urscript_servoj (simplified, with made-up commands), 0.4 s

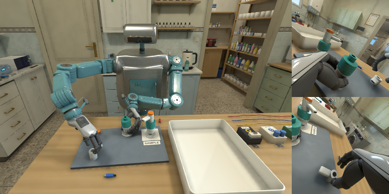R joints 108 44 -103 66 116 -51 -30, 659 -270 76, 0 0 -100, 71 70 0, 43, tips 15 18 124, 24 76 125, 7 76 126. L joints 57 -5 -84 96 -27 -95 155, 523 -132 42, 70 -60 -37, -65 -76 0, 25, tips 15 -26 124, 21 -68 125, 5 -64 125. Torso joints 231. Camera 1135 -111 518, -89 12 -44, 13 99 0
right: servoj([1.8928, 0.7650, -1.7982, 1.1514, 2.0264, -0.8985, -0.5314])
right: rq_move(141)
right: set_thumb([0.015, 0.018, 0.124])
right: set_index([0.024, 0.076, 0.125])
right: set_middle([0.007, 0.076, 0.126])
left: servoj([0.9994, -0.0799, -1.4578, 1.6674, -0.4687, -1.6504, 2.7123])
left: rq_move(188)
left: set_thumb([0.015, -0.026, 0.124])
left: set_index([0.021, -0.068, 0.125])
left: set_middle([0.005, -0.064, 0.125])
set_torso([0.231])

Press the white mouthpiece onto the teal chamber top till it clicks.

right: servoj([1.8825, 0.7682, -1.7981, 1.1552, 2.0218, -0.8854, -0.5363])
right: rq_move(140)
right: set_index([0.024, 0.076, 0.126])
left: rq_move(226)
left: set_thumb([0.019, -0.052, 0.116])
left: set_index([0.020, -0.048, 0.119])
left: set_middle([0.005, -0.059, 0.123])
